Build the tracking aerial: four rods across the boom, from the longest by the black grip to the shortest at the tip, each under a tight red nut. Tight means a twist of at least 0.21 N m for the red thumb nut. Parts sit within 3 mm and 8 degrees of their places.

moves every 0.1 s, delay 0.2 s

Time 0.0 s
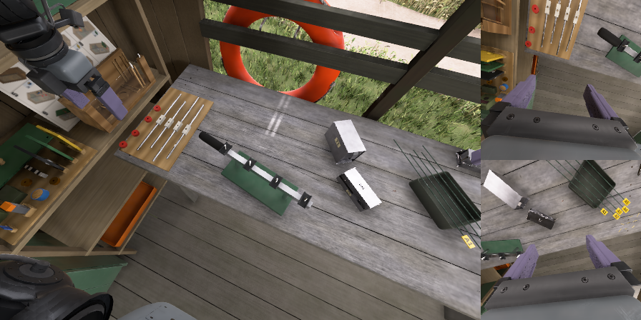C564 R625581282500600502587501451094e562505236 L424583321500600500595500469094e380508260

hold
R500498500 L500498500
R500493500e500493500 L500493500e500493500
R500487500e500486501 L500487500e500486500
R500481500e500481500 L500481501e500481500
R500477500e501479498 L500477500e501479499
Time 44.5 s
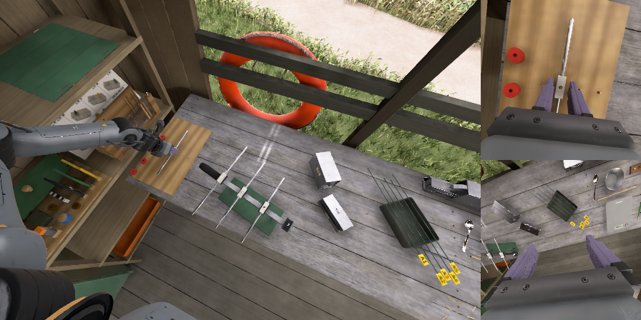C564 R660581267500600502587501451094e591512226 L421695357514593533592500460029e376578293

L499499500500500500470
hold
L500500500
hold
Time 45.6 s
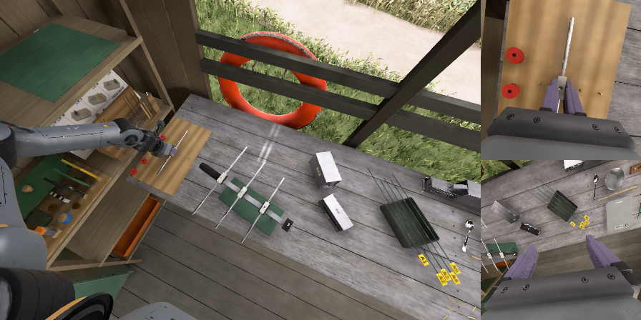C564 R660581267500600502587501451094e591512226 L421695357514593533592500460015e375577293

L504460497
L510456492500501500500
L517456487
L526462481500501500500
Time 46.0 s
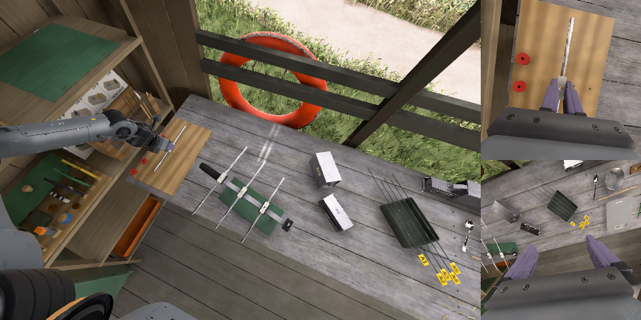C564 R660581267500600502587501451094e591512226 L423680356515593533592500460015e369572287

L533470475
L537480470499502500500
L540488469
L541495468500502500500
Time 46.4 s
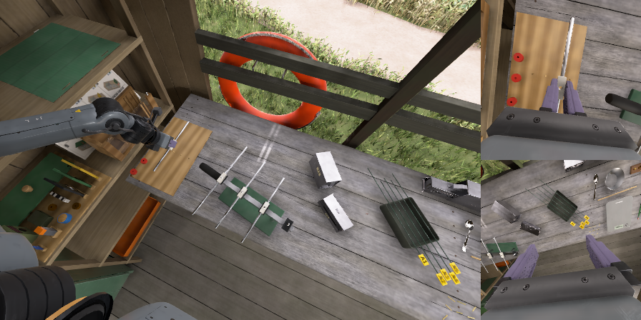C564 R660581267500600502587501451094e591512226 L435664346515593533591500458015e368570286

L542499468500502500500e521496522
L542501467500503500500
L541500468500503500500
L541501467499502500500
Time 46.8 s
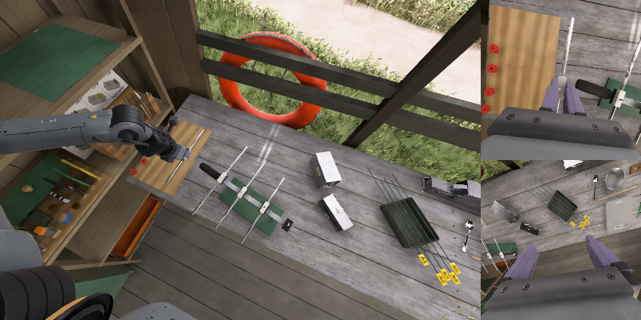C564 R660581267500600502587501451094e592512226 L453662332516593533590500456015e377568295

L541500467499503500500
L541500467500503500500
L541500467500503500500e552498527
Re500498501 L542500468500503500500
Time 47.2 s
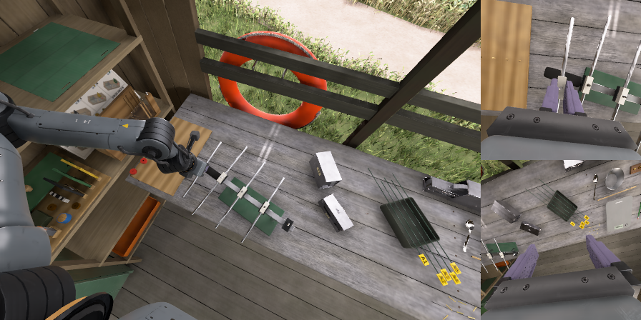C564 R660581267500600502587501451094e592512226 L469662319517593532588500452015e388569303

L541500468500502500500
L542500468500502500500
L541501467500503500500
L541500467500503500500e571492504
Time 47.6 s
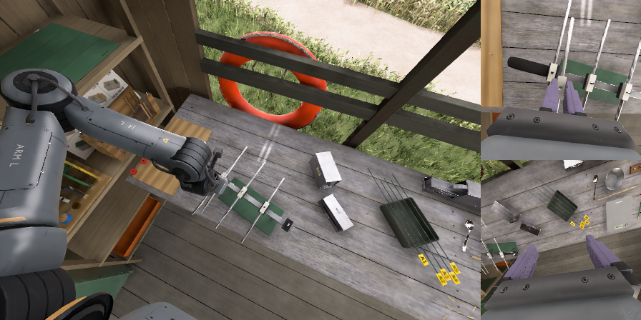C564 R660581267500600502587501451094e591512226 L489663303519593531586500448015e421569315

L541500467e576482496
L541500468500502500500e573481489
L541500468500502500500e566484483
L541500468500502500500e562487478
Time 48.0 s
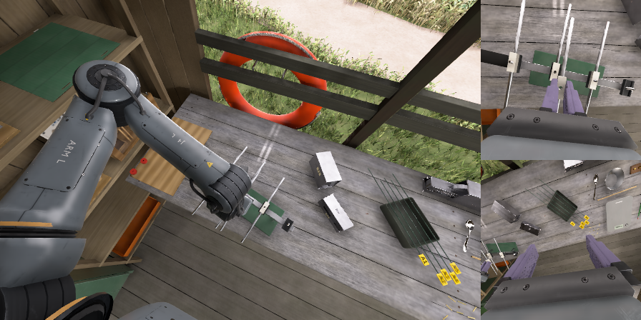C564 R660581267500600502587501451094e591512226 L508663289520593531584500445015e453564314

L541500467499502500500e556493475
L541500467499502500500e553490470
L540500468e547493469
L533502473500501500500
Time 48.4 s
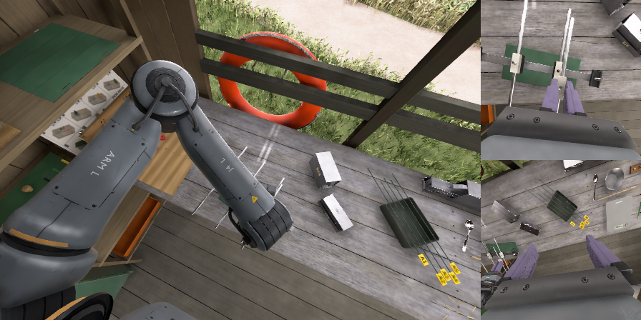C564 R660581267500600502587501451094e591512226 L526663274520593530582500443015e479559302

L523505481
L512504491
L504501497
hold
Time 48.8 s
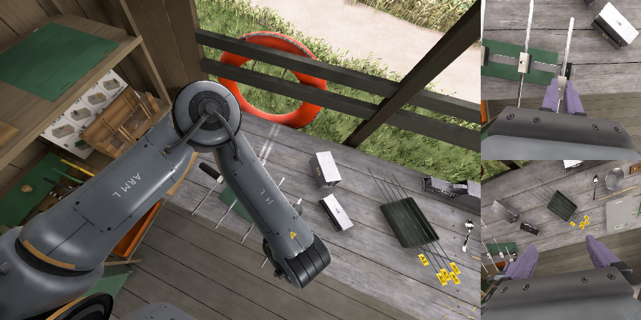C564 R660581267500600502587501451094e591512226 L538664265520593529582500442015e489560295

hold
hold
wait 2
L506500509
L512500517
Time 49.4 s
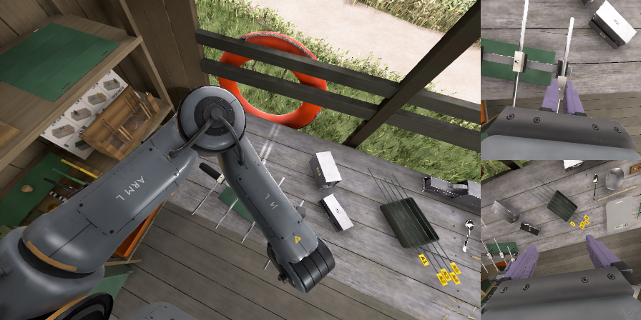C564 R660581267500600502587501451094e591512226 L539664264521593529581500442015e490561294

L512500518
L509501513
L505504507
L502506502
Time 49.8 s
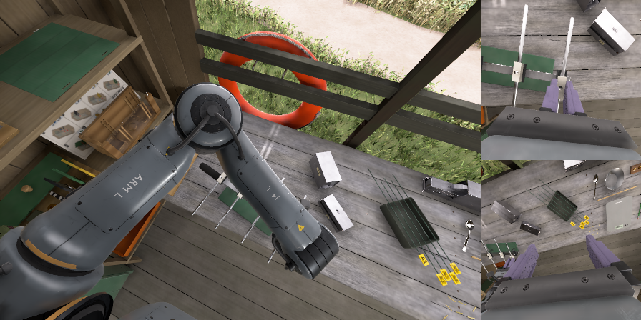C564 R660581267500600502587501451094e591512226 L543664270521593529581500442015e488561296

L500506500
L500505500
L500506500
L500507500
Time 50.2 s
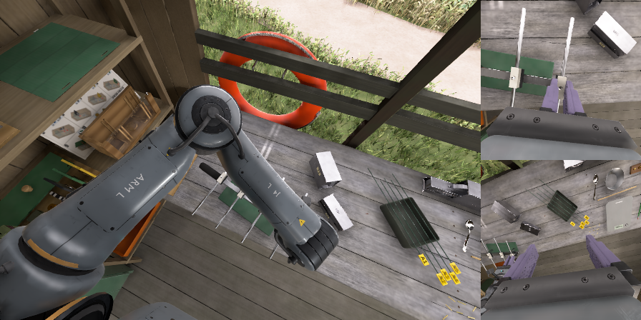C564 R660581267500600502587501451094e591512226 L544667271521593529581500442015e488562296

L500505499
hold
L500500500
hold
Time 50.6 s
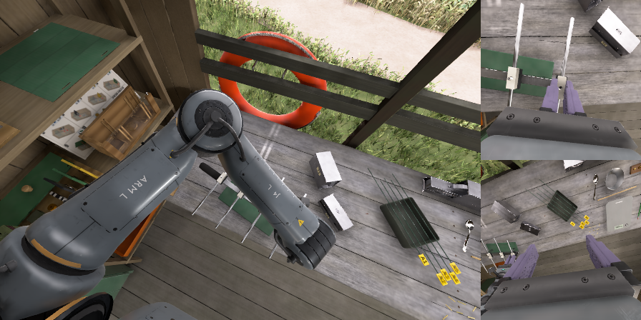C564 R660581267500600502587501451094e591512226 L544669271521593529581500442015e489564296

L500501500
L500505500
L500509500
L500509500
L500507500
